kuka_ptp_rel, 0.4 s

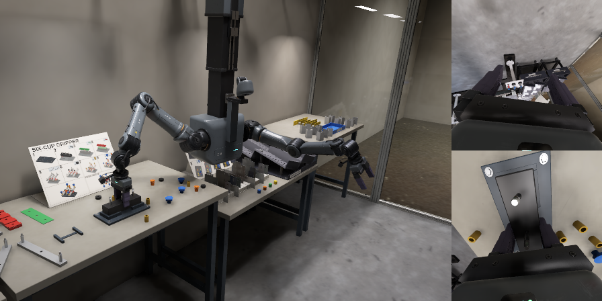R joints 26 140 -70 104 -48 35 -20, 106 -707 904, 0 0 -100, -99 -12 0, 50. L joints 78 8 -22 37 -17 -87 20, 806 308 977, 43 37 -83, -9 93 36, 94. Torso joints 252. Base. Camera 1464 -1425 1658, -67 68 -31, 70 71 5

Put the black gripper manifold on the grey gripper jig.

R: PTP_REL {A1 0.73, A2 -0.79, A3 -1.44, A4 0.37, A5 0.94, A6 -1.30, A7 -0.27}
R: GRIP(39.8)
L: PTP_REL {A1 -0.44, A2 0.17, A3 0.19, A4 0.80, A5 -0.21, A6 -0.40, A7 0.11}
